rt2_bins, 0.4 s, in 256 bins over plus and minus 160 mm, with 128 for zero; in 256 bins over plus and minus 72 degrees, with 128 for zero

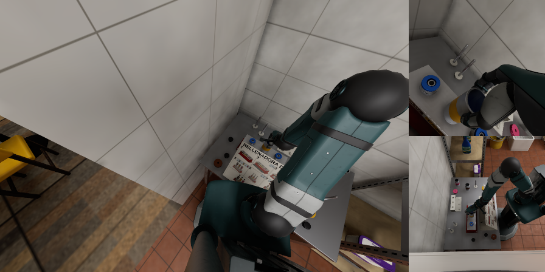R 472 -105 197, -1 0 -100, 96 -27 -1, 45, tips 15 16 124, 25 76 125, 7 76 125. Base. Camera 6 189 931, 49 12 -86, 24 -97 0

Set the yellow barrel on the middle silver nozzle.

0 127 128 127 127 128 128 175 128 128 128 128 128 128 128 128 128 128 128 128
